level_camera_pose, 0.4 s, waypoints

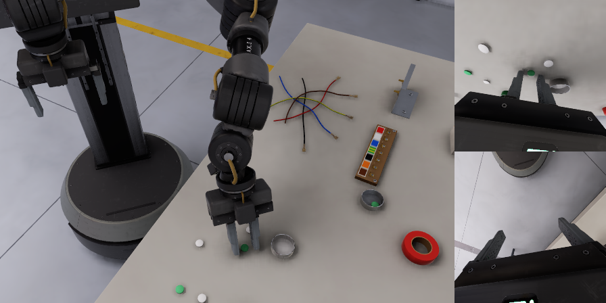R -309 531 591, 0 100 0, 96 0 28, 110. L 26 697 375, 12 91 -40, 96 0 28, 28. Camera 716, -1 75 66, 100 1 0
R423633398500600500596500528110 L506674344512591460596500528028

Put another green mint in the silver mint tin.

L507675344512591460596500528012
